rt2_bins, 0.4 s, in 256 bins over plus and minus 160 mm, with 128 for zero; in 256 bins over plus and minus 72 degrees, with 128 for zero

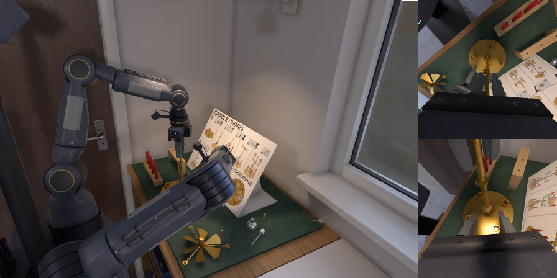R 471 174 91, -30 64 -71, 91 42 0, 50. L 453 211 200, 0 0 -100, 64 77 0, 20. Base. Camera 133 -667 717, 40 80 -44, 90 -44 2

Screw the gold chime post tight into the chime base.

0 128 128 128 128 128 128 140 128 128 128 128 128 128 255 128 128 128
